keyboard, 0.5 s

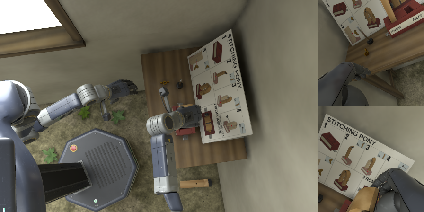R 106 1104 181, -3 97 23, 99 -1 15, 28, tips 15 17 124, 15 75 125, 6 45 63, -10 43 56, -22 42 51. L -161 1285 270, 1 100 0, -91 1 -42, 96, tips 15 12 123, 21 -106 124, 4 -106 125, -13 -107 122, -28 -104 102. Base. Camera 2169, 0 98 18, 100 0 0

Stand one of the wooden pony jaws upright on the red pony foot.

R> f27 w1 k1 x15
